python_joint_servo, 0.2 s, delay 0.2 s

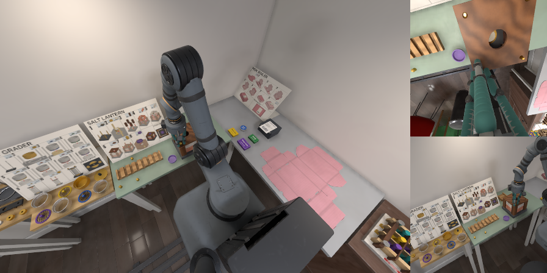R joints 8 -17 18 137 -6 28 -28, 465 20 163, 0 1 -100, 48 -88 -1, 27. Torso joints 875. Base. Camera 3 131 840, 50 -31 -81, -52 -85 0
arm.servo_j([0.138, -0.293, 0.311, 2.399, -0.101, 0.492, -0.494])
arm.gripper.move(0.027)
torso.move(0.875)
base.move(0.000, 0.000, 0.000)

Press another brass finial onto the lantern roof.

arm.servo_j([0.104, -0.300, 0.226, 2.357, -0.148, 0.641, -0.484])
